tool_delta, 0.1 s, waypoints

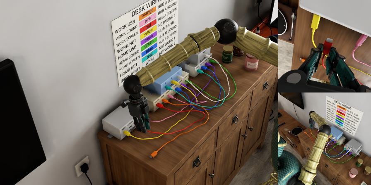R -52 1135 1187, 13 99 -11, 60 1 80, 19. Camera 1211, -4 62 79, 100 6 0

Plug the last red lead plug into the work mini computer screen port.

R517501512501500505481
